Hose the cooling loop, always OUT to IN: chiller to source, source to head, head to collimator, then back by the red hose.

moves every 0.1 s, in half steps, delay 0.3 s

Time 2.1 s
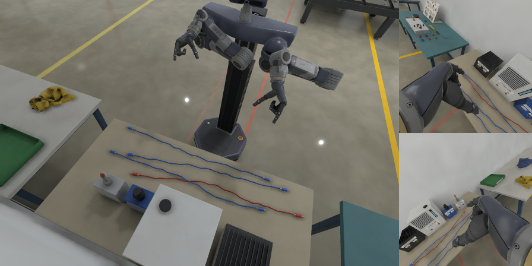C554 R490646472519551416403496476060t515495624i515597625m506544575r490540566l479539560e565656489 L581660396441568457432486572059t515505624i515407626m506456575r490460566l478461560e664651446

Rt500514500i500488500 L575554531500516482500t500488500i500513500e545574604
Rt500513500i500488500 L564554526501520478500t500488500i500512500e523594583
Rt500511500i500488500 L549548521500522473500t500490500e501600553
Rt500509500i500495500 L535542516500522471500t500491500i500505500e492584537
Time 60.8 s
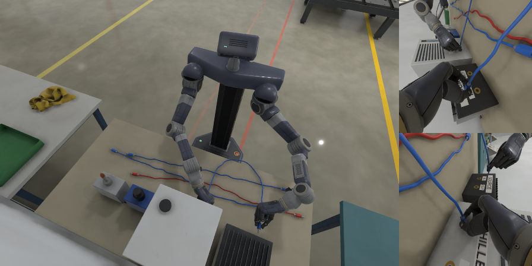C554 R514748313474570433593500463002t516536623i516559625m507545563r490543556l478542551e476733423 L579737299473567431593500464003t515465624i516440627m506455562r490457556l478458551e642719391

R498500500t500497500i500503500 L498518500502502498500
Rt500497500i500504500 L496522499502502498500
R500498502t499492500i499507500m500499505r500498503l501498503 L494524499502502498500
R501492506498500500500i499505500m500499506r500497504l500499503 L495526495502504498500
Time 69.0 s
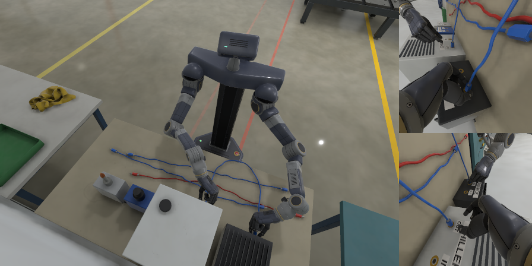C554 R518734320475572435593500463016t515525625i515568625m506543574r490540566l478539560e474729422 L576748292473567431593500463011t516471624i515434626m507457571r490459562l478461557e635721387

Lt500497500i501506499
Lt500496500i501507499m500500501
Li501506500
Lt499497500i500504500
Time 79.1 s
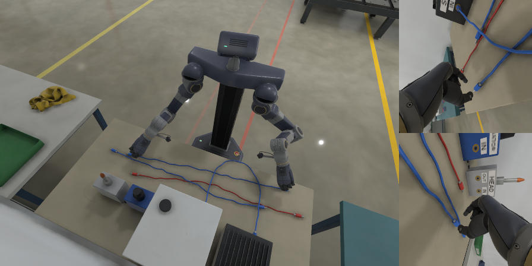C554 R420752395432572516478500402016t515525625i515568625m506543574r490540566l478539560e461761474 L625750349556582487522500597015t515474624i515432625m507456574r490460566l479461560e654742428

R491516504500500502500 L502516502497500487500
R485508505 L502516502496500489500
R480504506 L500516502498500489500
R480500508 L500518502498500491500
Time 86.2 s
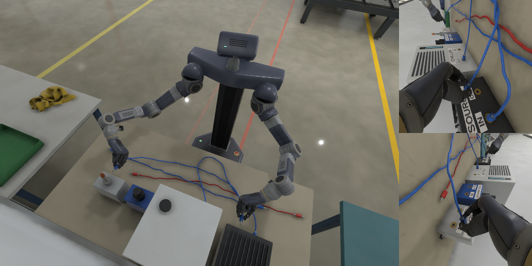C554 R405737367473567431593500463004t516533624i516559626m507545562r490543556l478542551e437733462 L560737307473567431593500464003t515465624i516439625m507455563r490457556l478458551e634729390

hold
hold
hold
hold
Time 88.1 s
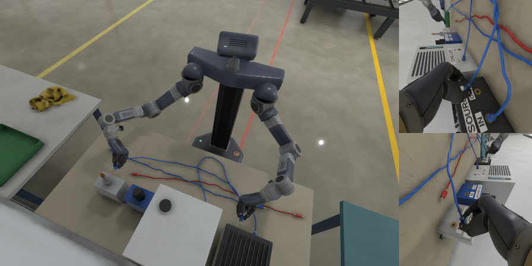C554 R405737367473567431593500463004t516533624i516559626m507545562r490543556l478542551e437733462 L560737307473567431593500464003t515465624i516439625m507455563r490457556l478458551e634729390

hold
Lt501489496
hold
hold
hold
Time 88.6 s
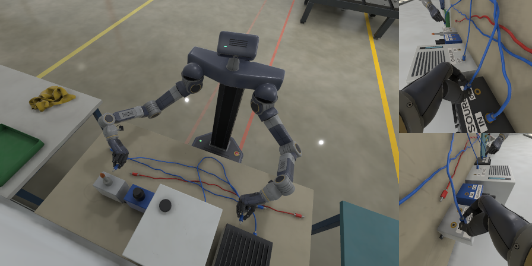C554 R405737367473567431593500463004t515533624i516559626m507545562r490543556l478542551e437733462 L560737307473567431593500464003t515465624i516439625m507455563r490457556l478458551e634729390

hold
hold
hold
hold
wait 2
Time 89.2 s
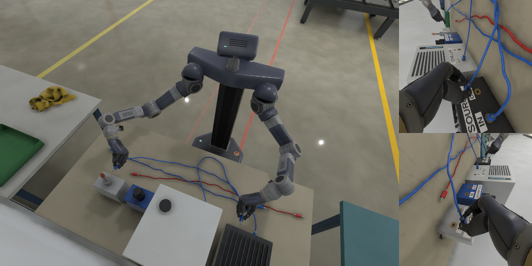C554 R405737367473567431593500463004t515533624i516559626m507545562r490543556l478542551e437733462 L560737307473567431593500464003t515465624i516439625m507455563r490457556l478458551e634729390

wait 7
L500516500502500500500
L498534498504502499500
L497544493
L496544491502502498500e489506496
L494536489502502498500
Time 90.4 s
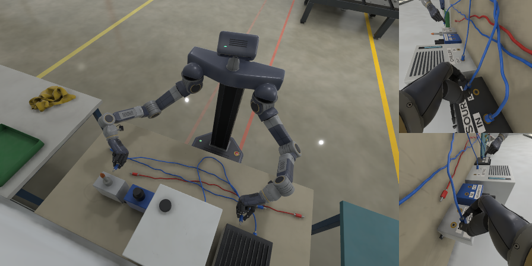C554 R405737367473567431593500463004t515533624i516559626m507545562r490543556l478542551e437733462 L560740307473568432593500463003t515465624i516439625m507455563r490457556l478458551e633730390

L495522487
L496510491502500500500
L497502495
L498498498
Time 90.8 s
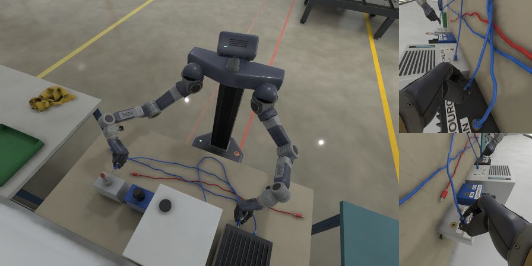C554 R405737367473567431593500463004t515533624i516559626m507545562r490543556l478542551e437733462 L559749304473570433593500462003t515465624i516439625m507455563r490457556l478458551e631732390

hold
hold
hold
hold
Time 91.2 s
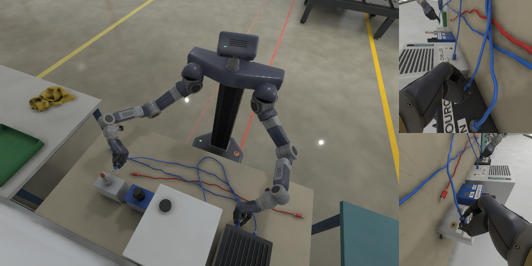C554 R405737367473567431593500463004t515533624i516559626m507545562r490543556l478542551e437733462 L558749303473570434593500462003t515465624i516439625m507455563r490457556l478458551e630731389

hold
hold
Rt498515495
hold
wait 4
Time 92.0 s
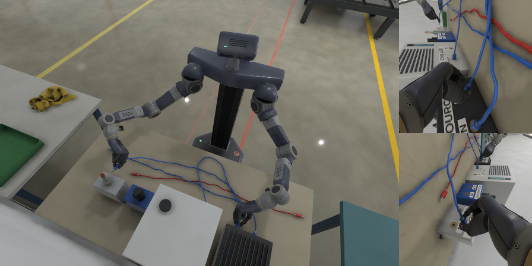C554 R405737367473567431593500463004t514533624i516559626m507545562r490543556l478542551e437733462 L558749303473570434593500462003t515465624i516439625m507455563r490457556l478458551e630731389

hold
hold
hold
Rt501515495
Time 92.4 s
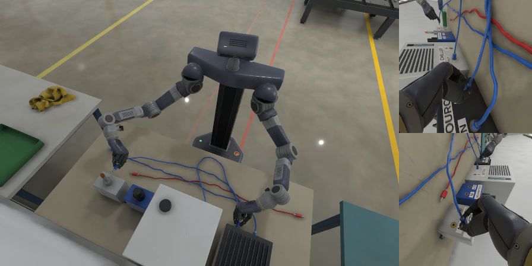C554 R405737367473567431593500463004t514533624i516559626m507545562r490543556l478542551e437733462 L558749303473570434593500462003t515465624i516439625m507455563r490457556l478458551e630731389

hold
hold
hold
hold
hold
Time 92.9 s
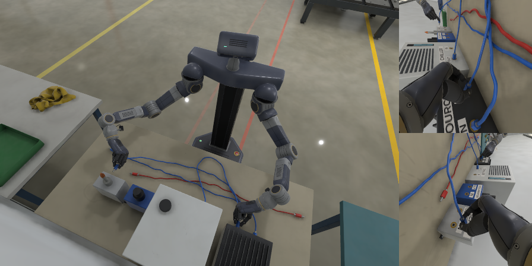C554 R405737367473567431593500463004t514533624i516559626m507545562r490543556l478542551e437733462 L558749303473570434593500462003t515465624i516439625m507455563r490457556l478458551e630731389

hold
hold
hold
hold
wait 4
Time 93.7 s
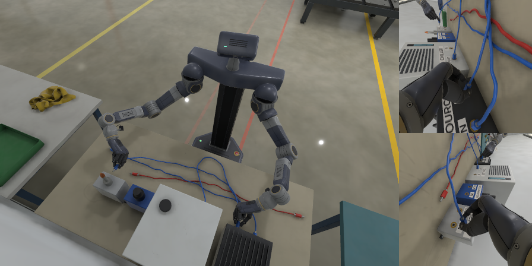C554 R405737367473567431593500463004t514533624i516559626m507545562r490543556l478542551e437733462 L558749303473570434593500462003t515465624i516439625m507455563r490457556l478458551e630731389

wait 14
Rt502515495i503486495
hold
hold
hold
hold
hold
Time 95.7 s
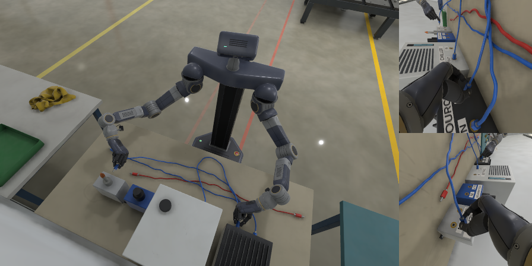C554 R405737367473567431593500463004t516533624i517560626m507545562r490543556l478542551e437733462 L558749303473570434593500462003t515465624i516439625m507455563r490457556l478458551e630731389

hold
hold
hold
hold
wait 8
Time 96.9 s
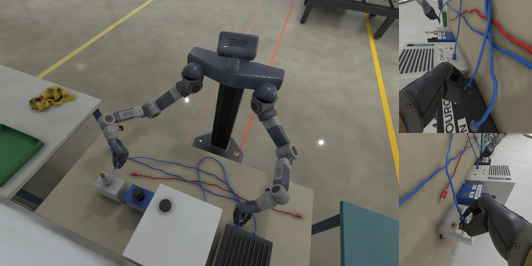C554 R405737367473567431593500463004t516534624i517560626m507545562r490543556l478542551e437733462 L558749303473570434593500462003t515465624i516439625m507455563r490457556l478458551e630731389

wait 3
L500498498
L500498492
L498498491
L497498493
L499496494
L499494494
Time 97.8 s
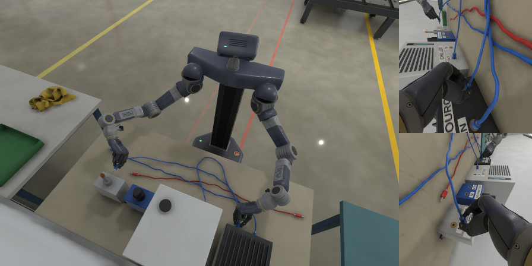C554 R405737367473567431593500463004t516534624i517560626m507545562r490543556l478542551e437733462 L558749301473570434593500462003t516465624i516439625m507455563r490457556l478458551e629730388

Lt500486496i502515495
Lt500484494i503518493
Lt500481493i503521492
Lt500478491i503523490
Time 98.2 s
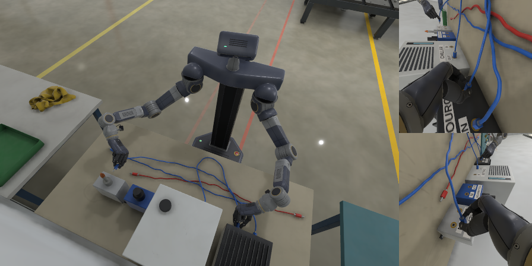C554 R405737367473567431593500463004t516534624i517560626m507545562r490543556l478542551e437733462 L557749300473570434592500462003t516465624i516439625m507455563r490457556l478458551e628730387

L500498498t501476489i503526488
Lt501474489i504527488
Lt501475489
hold
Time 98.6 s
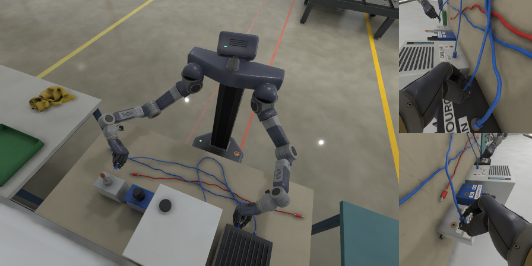C554 R405737367473567431593500463004t516534624i517560626m507545562r490543556l478542551e437733462 L557749300473570434593500462002t517465623i517440625m507455563r490457556l478458551e628730387

hold
hold
hold
hold
hold
hold
hold
Lt500475489
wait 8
Lt499475489
hold
hold
hold
hold
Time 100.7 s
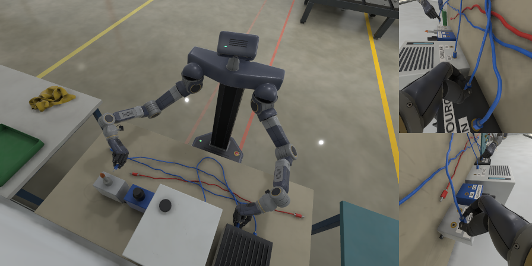C554 R405737367473567431593500463004t516534624i517560626m507545562r490543556l478542551e437733462 L557749300473570434592500462002t516465623i516440625m507455563r490457556l478458551e628730387

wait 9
Lt498475489i505527487
hold
hold
hold
hold
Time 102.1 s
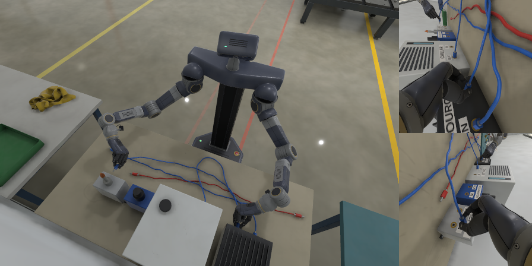C554 R405737367473567431593500463004t516534624i517560626m507545562r490543556l478542551e437733462 L557749300473570434592500462002t516465623i516440625m507455563r490457556l478458551e628730387

hold
hold
hold
hold
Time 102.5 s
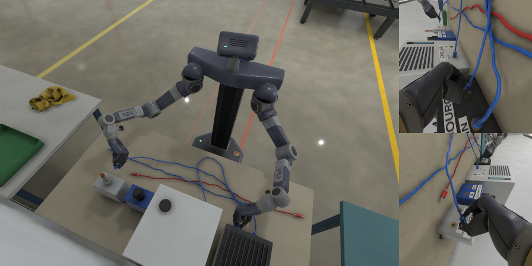C554 R405737367473567431593500463004t516534624i517560626m507545562r490543556l478542551e437733462 L557749300473570434593500462002t515465623i517440625m507455563r490457556l478458551e628730387

L500496498t499472487i504530485
L501494496t500470485i505532483
L498494491t500469485
L495496487t501469485
L496496483
L498494481
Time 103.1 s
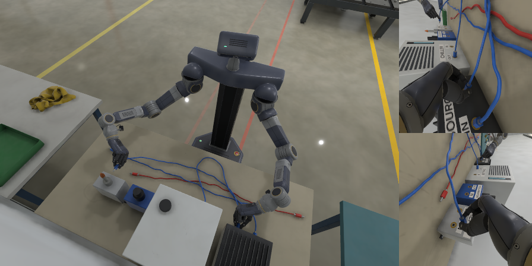C554 R405737367473567431593500463004t516534624i517560626m507545562r490543556l478542551e437733462 L557748300473570434593500462001t515464623i517440625m507455563r490457556l478458551e628729386

L498494479
L499496477
L497498477t503469484
L498498481
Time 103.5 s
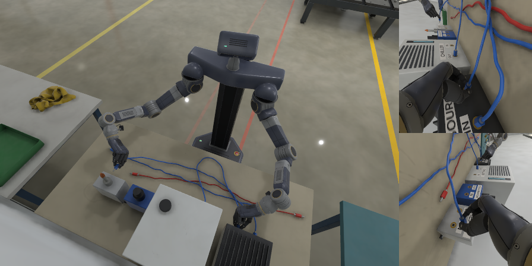C554 R405736368473567431593500463004t516534624i517560626m507545562r490543556l478542551e437733462 L557748298473571435592500461001t516464623i517440625m507455563r490457556l478458551e626728385

hold
hold
Rt502514495i501486495
hold
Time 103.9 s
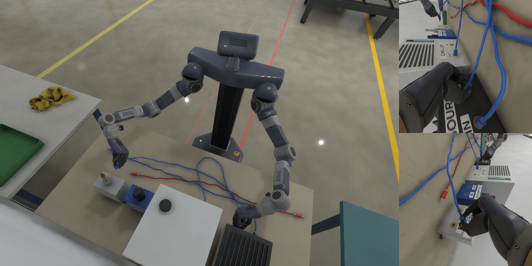C554 R405736368473567431593500463004t516534624i517560626m506545562r490543556l478542551e437733462 L557748297472571435592500461001t517464623i517440625m507455563r490457556l478458551e625727384

hold
hold
Rt499514496m500500501
hold
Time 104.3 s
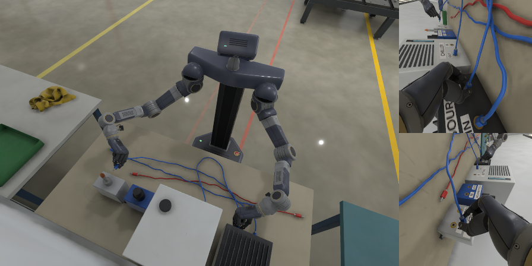C554 R405736368473567431593500463004t518534624i516560626m507545562r490543556l478542551e437733461 L556748297472571435592500461001t517464623i517440625m507455563r490457556l478458551e625727384

hold
hold
Rt498514495
hold
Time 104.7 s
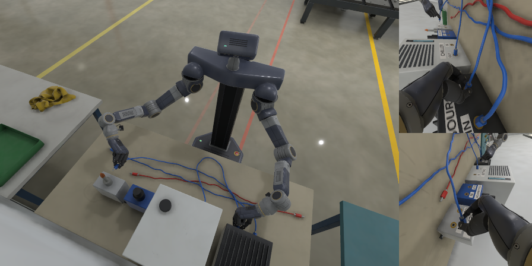C554 R405736368473567431593500463004t518534624i516560626m507545563r490543556l478542551e437732461 L556748297472571435592500461001t518464623i517440625m507455563r490457556l478458551e625727384

hold
hold
hold
hold
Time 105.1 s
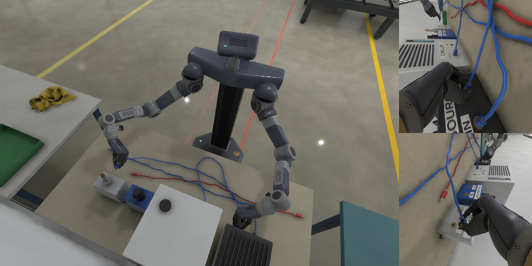C554 R405736368473567431593500463004t517534624i516560626m507545563r490543556l478542551e437732462 L556748297472571435592500461001t518464623i517440625m507455563r490457556l478458551e625727384

Rt497514495
hold
hold
hold
hold
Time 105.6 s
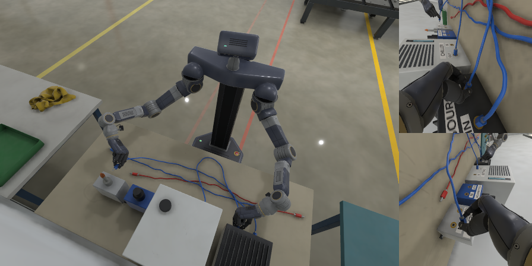C554 R405736368473567431593500463004t516534624i515560626m507545563r490543556l478542551e437733461 L556748297472571435592500461001t518464623i517440625m507455563r490457556l478458551e625727384

hold
hold
hold
hold
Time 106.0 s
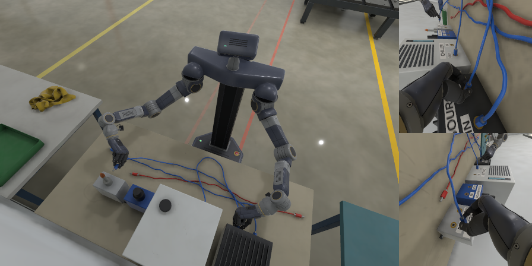C554 R405736368473567431593500463004t515534624i515560626m507545563r490543556l478542551e437733461 L556748297472571435592500461001t518464623i517440625m507455563r490457556l478458551e625727384

hold
hold
hold
hold
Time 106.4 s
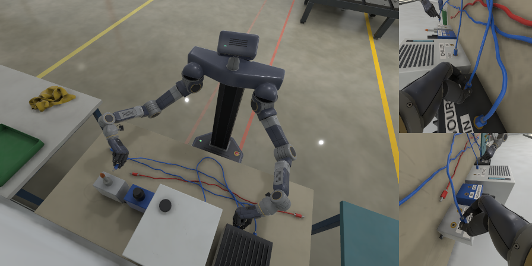C554 R405736368473567431593500463004t515534624i515560626m507545563r490543556l478542551e437733462 L556748297472571435592500461001t518464623i517440625m507455563r490457556l478458551e625727384

hold
hold
hold
hold
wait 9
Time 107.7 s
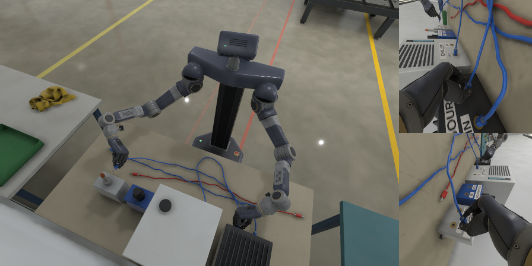C554 R405736368473567431593500463004t515534624i515560626m507545563r490543556l478542551e437733462 L556748297472571435592500461001t518464623i517440625m507455563r490457556l478458551e625727384

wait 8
L502498492
L502500500
L501500506
L500500510
L498500510
Lt503475489i504525488
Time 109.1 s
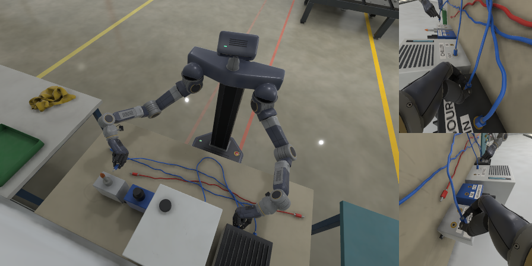C554 R405737367473567431593500463004t515534624i515560626m507545563r490543556l478542551e437733462 L557748297473570434592500462001t516464623i516440625m507455563r490457556l478458551e626728385

Rt501514496 Lt504474489
Lt504471487i505528486
L500498508t505468484i505531484
hold
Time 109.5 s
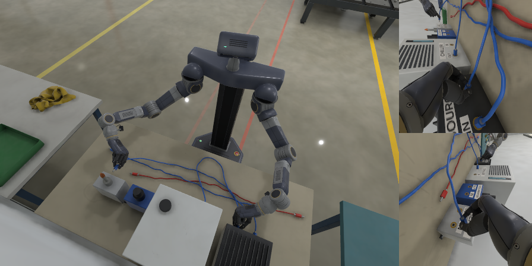C554 R405737367473567431593500463004t515534624i515560626m507545563r490543556l478542551e437733462 L556748298473570434593500462002t516465623i517440625m507455563r490457556l478458551e626729385

Lt505467484
hold
hold
hold
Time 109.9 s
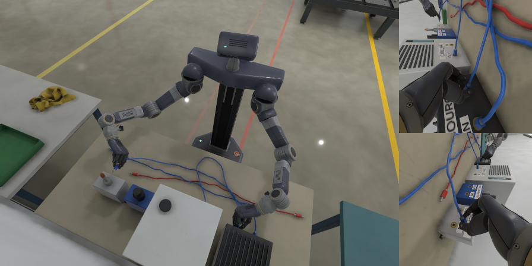C554 R405737367473567431593500463004t515534624i515560626m507545563r490543556l478542551e437733462 L556748298473570434593500462002t516465623i516441625m507455563r490457556l478458551e626729386

hold
hold
hold
hold
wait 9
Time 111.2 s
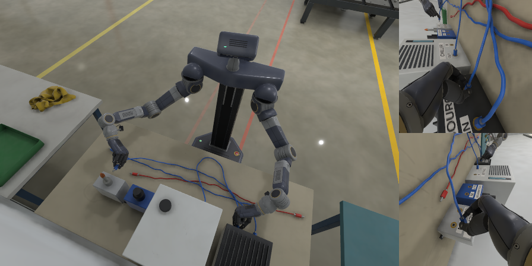C554 R405737367473567431593500463004t516534624i515560626m507545563r490543556l478542551e437733462 L556748298473570434593500462002t516465623i516441625m507455563r490457556l478458551e626729386

hold
Rt499514495
hold
hold
Lt506467484i506530485
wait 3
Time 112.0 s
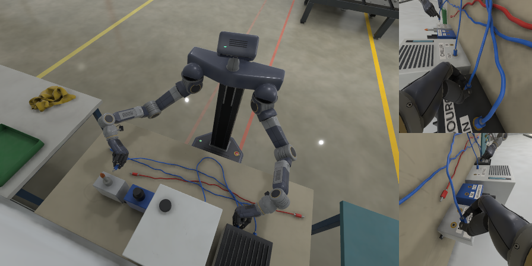C554 R405737367473567431593500463004t515534624i515560626m507545563r490543556l478542551e437733462 L556748298473570434593500462002t516465623i516441625m507455563r490457556l478458551e626729386

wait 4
R502502502500498500500 L501498504t503481493i503518493
R502508502 L502498500t500498500i500502500
R500514502502498500500 Lt500501500i500499500
R500520500502496500500 L502498500t500502500i500498500
R498524498502496498500 Lt500503499i500497499
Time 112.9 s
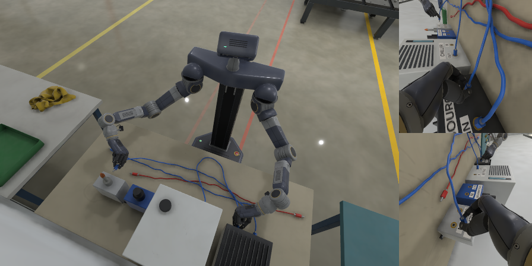C554 R405737367473567431593500464004t515534624i515560626m507545563r490543556l478542551e437733462 L556748298473570434593500462002t516465624i516440625m507455563r490457556l478458551e626729385

R499528496502496498500 L500498500t500508500i500494500m500500502r500501502l500501501
R499526494502496500500 L502492502i500493500m500501505r500502504l500501504
R497524493502496500500 L503484507498500500500t499505501i499495501m500502507r501503505l501502506
R495518493502496498500 L503472513498498502500i499499500m499501508r500501506l500500504e514490501
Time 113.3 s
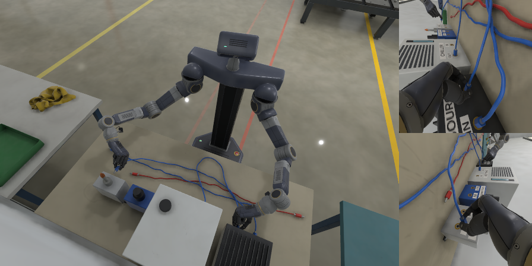C554 R405742367475568431594500466004t515534624i515560626m507545563r490543556l478542551e438733461 L557748298473570434593500462007t516468623i516437625m507455563r490457556l478458551e626729385

R497512493 L504460517498498502500i500501500m499500506l500500502
R499504494 L508454522500498500500i500501500m500500502r500500502l500500502
R499502496 L509456526502500498500m500500502r500500502
R498500498 L509464524504500499500m500500502r500500502
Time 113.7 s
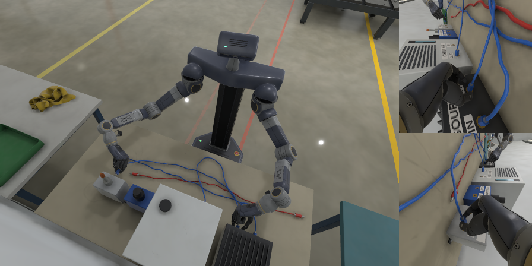C554 R404748365478570432595500469004t515534624i515560626m507545563r490543556l478542551e438731458 L557744299473569433593500463015t515475624i515431625m506457571r490460562l478460556e629727386

L508474520504500499500r500500502l500500502
R500498500 L505484513504500499500r500500502
L504490509502500498500l501500501
R502498500 L501494506l501501501
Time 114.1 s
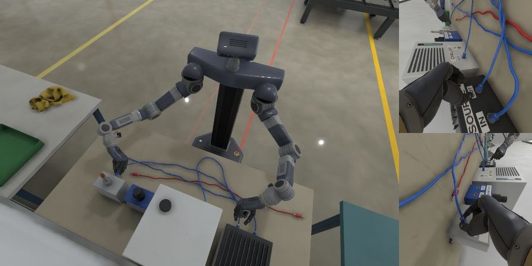C554 R403748363478570432595500469004t515534624i515560626m507545563r490543556l478542551e438731457 L559735304474571434593500464015t515475624i515431626m506457574r490459564l478460558e632724386

hold
hold
hold
hold
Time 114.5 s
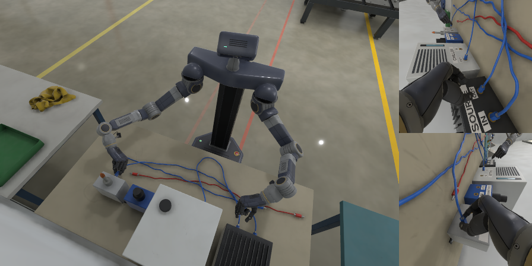C554 R403748363478570432595500469004t515534624i515560626m507545563r490543556l478542551e438730457 L559733305475572435593500464015t515475624i515431626m506457574r490460566l479461559e632724386

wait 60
R500500500
R498500500
R498498498
R499498496
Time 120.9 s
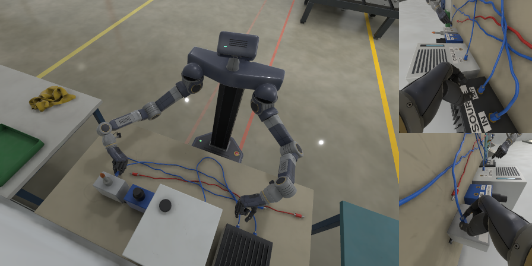C554 R403749363478570432595500469004t515534624i515560626m507545563r490543556l478542551e438730457 L559734305475572435593500464015t515475624i515431626m506457574r490460566l479461560e632724386

R499498494
R497496493
R499496496
R499496496t499515495i503484495
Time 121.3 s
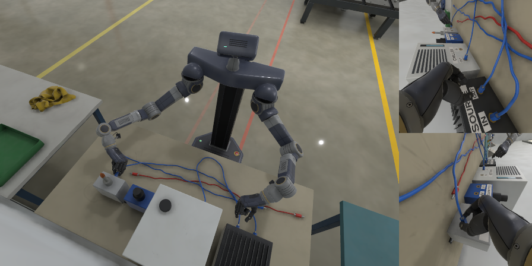C554 R402749362478570432595500469004t515534624i515560626m507545563r490543556l478542551e438729456 L559734305475572435593500464015t515475624i515431626m506457574r490460566l479461560e632724386

Rt500518493i504481493
Rt500521492i504478491
Rt500523490i503475489
Rt500525489i502472487
